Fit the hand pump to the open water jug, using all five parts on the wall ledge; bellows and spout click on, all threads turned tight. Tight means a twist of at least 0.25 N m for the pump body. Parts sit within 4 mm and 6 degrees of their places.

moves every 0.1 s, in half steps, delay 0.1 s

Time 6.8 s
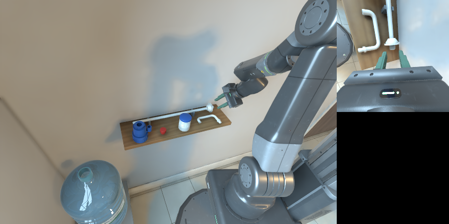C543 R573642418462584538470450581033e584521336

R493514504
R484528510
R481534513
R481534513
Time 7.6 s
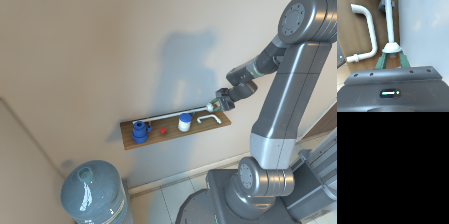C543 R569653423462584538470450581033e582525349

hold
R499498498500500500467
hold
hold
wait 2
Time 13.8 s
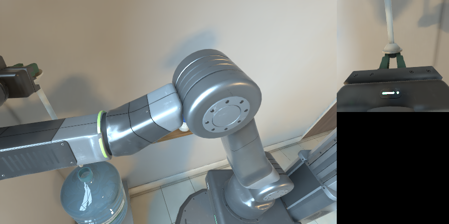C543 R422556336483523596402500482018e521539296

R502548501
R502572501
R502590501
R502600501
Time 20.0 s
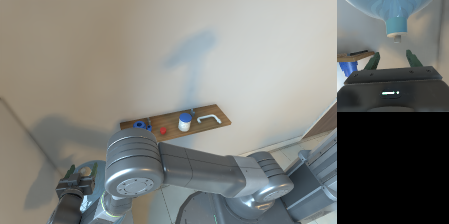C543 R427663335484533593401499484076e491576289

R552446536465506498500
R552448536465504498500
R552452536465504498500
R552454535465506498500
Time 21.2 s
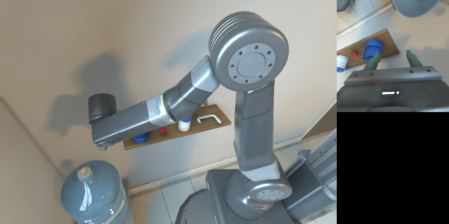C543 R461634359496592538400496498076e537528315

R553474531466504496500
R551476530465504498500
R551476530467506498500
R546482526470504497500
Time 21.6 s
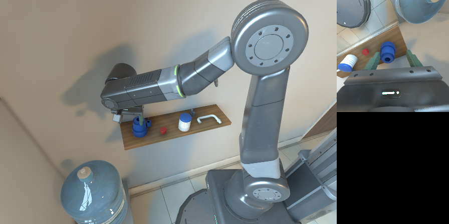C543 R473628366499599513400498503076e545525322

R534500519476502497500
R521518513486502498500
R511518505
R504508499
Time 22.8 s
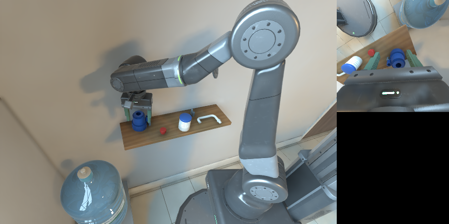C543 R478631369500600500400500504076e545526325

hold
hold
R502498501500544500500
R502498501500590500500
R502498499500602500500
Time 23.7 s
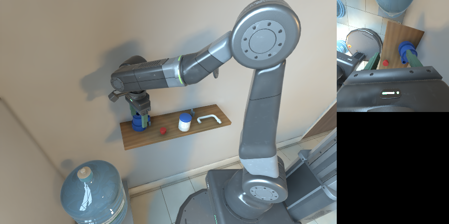C543 R478631369500600500452500588076e545526326

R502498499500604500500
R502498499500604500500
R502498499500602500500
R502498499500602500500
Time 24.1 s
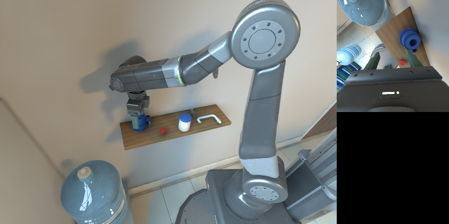C543 R478631369500600500530500595076e545526325

R502498501501596502500
R500500513509560511500
R501500525518520518500
R502498530523502521500
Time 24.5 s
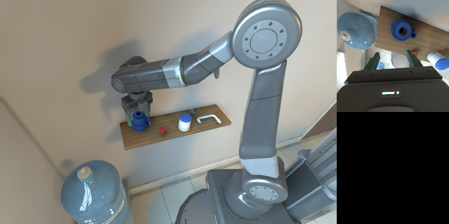C543 R477631371496600506576500565076e548525325

R501498532525500520500
R499498531525500520500
R500498529523500520500
R501498523520500516500
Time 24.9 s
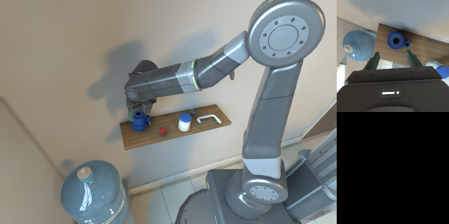C543 R477631379480595523576500565076e553523323

R501498517515498513500
R501498511508498507500
R501498504503500503500
hold
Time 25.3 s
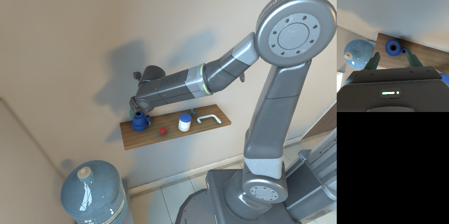C543 R477631382473591532576500565076e554522322

hold
R498514506
R493528515
R488536517
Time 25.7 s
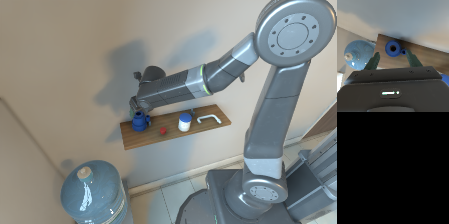C543 R477633383473591532576500565076e551524324

R489536516
R493532510
R494524507
R497512503
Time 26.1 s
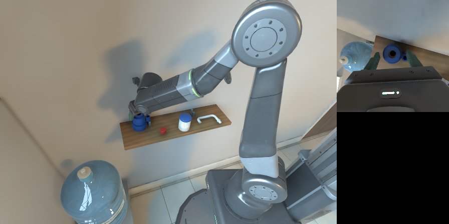C543 R474640386473591532576500565076e546526327

hold
hold
R502498499500500500460
R501498498500500500460
R501498498502500501460
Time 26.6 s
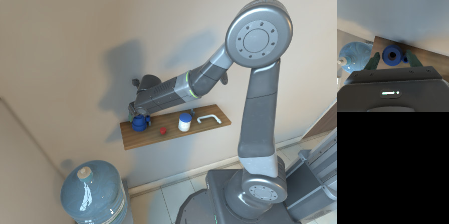C543 R474642387473591532576500565076e544527328

hold
R502498499500500500460
R502498499500500500490
R502498499500500500490
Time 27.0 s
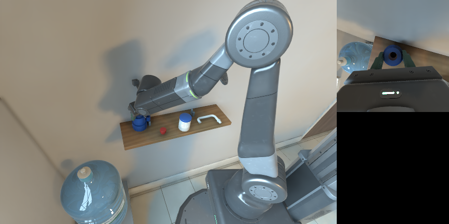C543 R474642387473591532576500565051e545527328

R501498498500500500490
hold
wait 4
R496482493500502500500
R486470483500506500500
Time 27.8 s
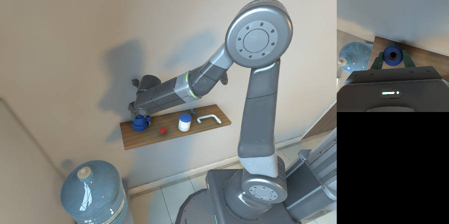C543 R474641387473591532576500565051e545526327

R465474464500512500500
R445486448500518500500
R433494438499524502500
R432496434499526502500
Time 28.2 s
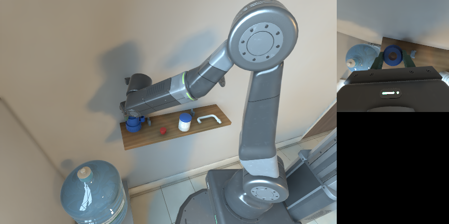C543 R464637378477591535583500556051e540528322

R435500432500526500500
R434502434500528500500
R436506435498530501500
R437510433498530501500
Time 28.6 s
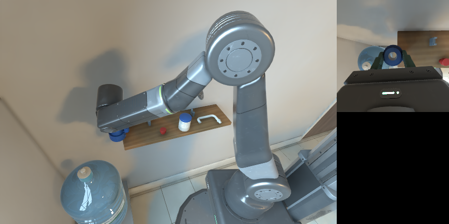C543 R449637363485591539593500536051e528533316

R437514431500530500500
R439518432500530500500
R440520434500530500500
R442520437502528501500
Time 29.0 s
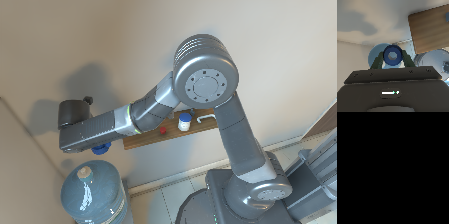C543 R435641348495591541599500513051e514543309

R446518442501522502500
R455516449499518502500
R469518464500512500500
R483522480500508500500
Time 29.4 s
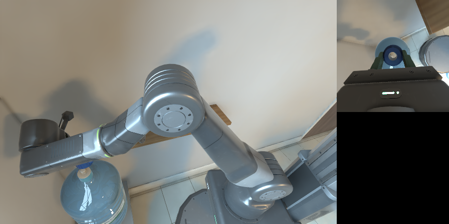C543 R424645337501591542600500498051e506551304

R494516492
R499506498
R502500501
hold
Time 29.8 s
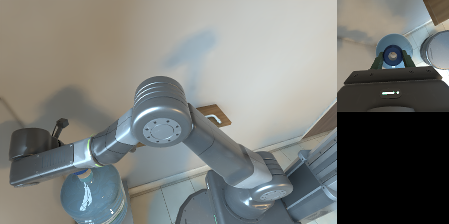C543 R422649334503591542600500494051e503555302

hold
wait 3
R502496501
hold
hold
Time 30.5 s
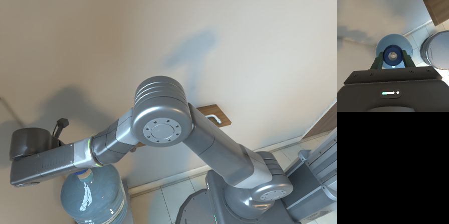C543 R422649334503591542600500494051e503555303

hold
R502520501
R502544501
R501552502
R502546501
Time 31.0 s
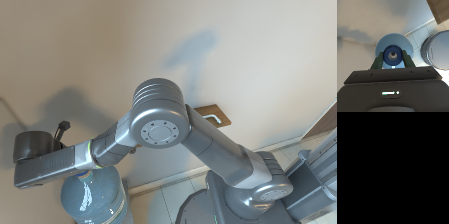C543 R422655334503591542600500494051e500558303

R502534499
R502524499
R502512501
hold
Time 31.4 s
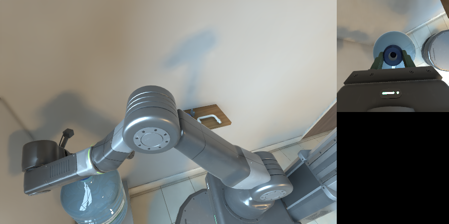C543 R422663334503591542600500494051e498561302

hold
hold
R501502498
R501506498
R502510501
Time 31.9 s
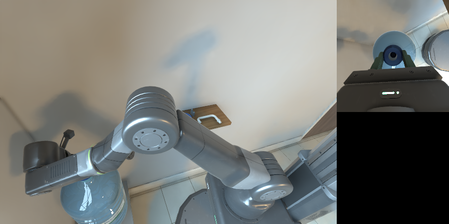C543 R422664334503591542600500494051e498562302

R502508501
hold
R502502501
hold
hold
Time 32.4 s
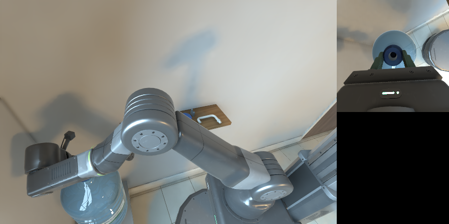C543 R422665334503591542600500494051e497562302

R502500501
R502498501500500500514
hold
hold
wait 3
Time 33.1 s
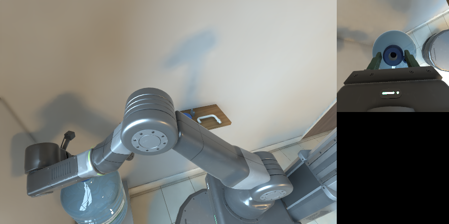C543 R422665334503591542600500494065e497562302

hold
R501500498489500501500
R501502498477500501500
R501500498472500502500
R501500498472500504500
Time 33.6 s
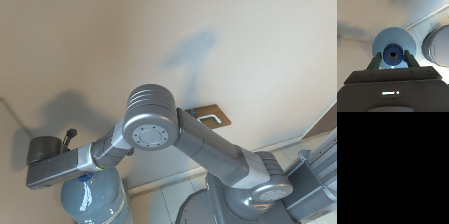C543 R422665334502595532600500494065e498561304

R501500496470500503500
R502500499470500502500
R501500496472500502500
R501500496475492501500
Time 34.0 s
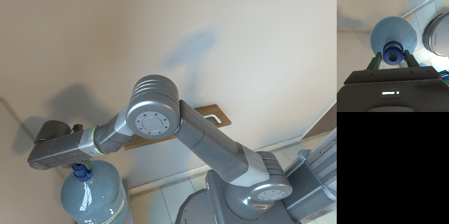C543 R421666333500600507600500494065e499559312

R502498499484456499500
R502498501494418498500
R502498499500402500500
R502500499500398500500
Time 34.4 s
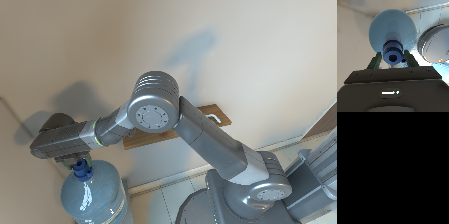C543 R421666333500600500593500536065e499559314

R502498499500398500500
R502498501502398501500
R502498501502398501500
R502498499500398500500
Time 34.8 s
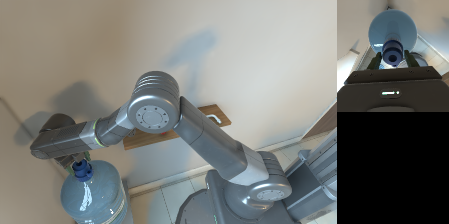C543 R422666333500600500541500591065e499559314

R501500498500398500500
R502498501500398500500
R502498501500398500500
R502498501502398501500
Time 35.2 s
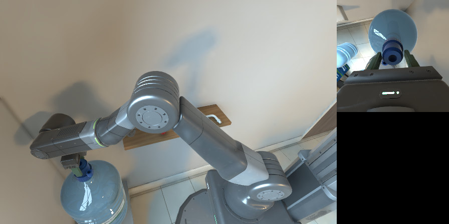C543 R422666333500600500464500593065e499559314

R502500499502398501500
R502498499500398500500
R500498500500398500500
R500498500502398501500
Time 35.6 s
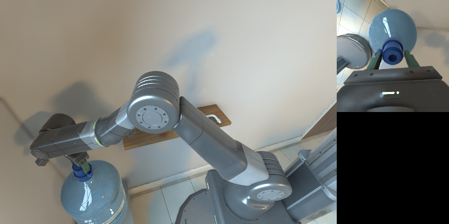C543 R421666333500600500405500531065e499559314

R502498499502398501500
R502498499500400500500
R502498501500400500500
R502498501500406500500
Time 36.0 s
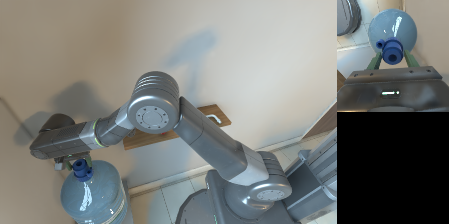C543 R421666333500600500411500455065e499559314

R502498499500442500500
R502498499500480500500
hold
R502498501500500500460
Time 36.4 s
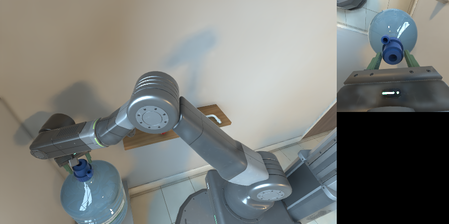C543 R422666333500600500425500433065e499559314

R502500501500500500460
R500500500500500500460
R501498498
hold
R502498499499500502460
